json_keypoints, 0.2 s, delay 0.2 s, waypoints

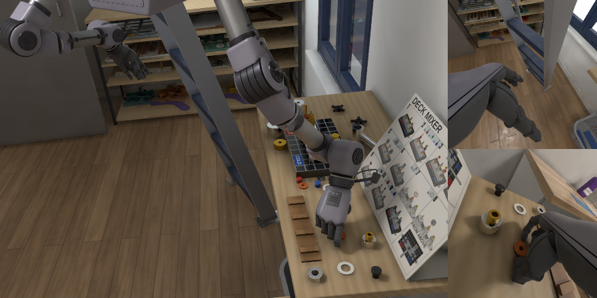R -26 -615 -3, 0 -1 -100, -99 -15 0, 24, tips 15 19 108, 23 72 109, 5 44 74, -11 40 66, -27 38 60. L 158 250 218, 9 -53 -84, -70 -63 33, 96, tips 15 12 123, 26 -105 124, 5 -106 125, -16 -106 122, -40 -102 103. Base. Camera -828 -941 867, 63 54 -56, 60 -80 -10
{"right": {"points": [-26.7, -614.5, 116.8, -4.7, -611.8, -3.2, -47.8, -618.5, -3.3], "thumb": [15.0, 19.4, 107.7], "index": [23.3, 72.5, 108.6], "middle": [5.0, 43.5, 74.2], "ring": [-11.3, 39.8, 66.0], "little": [-27.0, 37.5, 59.6]}, "left": {"points": [147.3, 313.6, 319.3, 117.4, 212.9, 237.3, 198.9, 286.3, 199.5], "thumb": [15.0, 12.0, 123.1], "index": [25.9, -105.4, 124.4], "middle": [5.0, -106.2, 125.3], "ring": [-16.1, -106.3, 121.7], "little": [-39.7, -102.0, 103.2]}, "base": [0.0, 0.0, 0.000]}

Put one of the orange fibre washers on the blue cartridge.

{"right": {"points": [-26.6, -614.7, 114.3, -9.4, -611.5, -5.7, -43.2, -617.0, -5.7], "thumb": [15.9, 25.3, 108.7], "index": [22.9, 64.4, 108.9], "middle": [5.0, 44.3, 74.3], "ring": [-11.3, 39.8, 66.8], "little": [-27.1, 37.7, 60.3]}, "left": {"points": [147.8, 314.6, 319.5, 117.8, 214.0, 237.4, 199.4, 287.3, 199.7]}, "base": [0.0, -0.2, 0.000]}
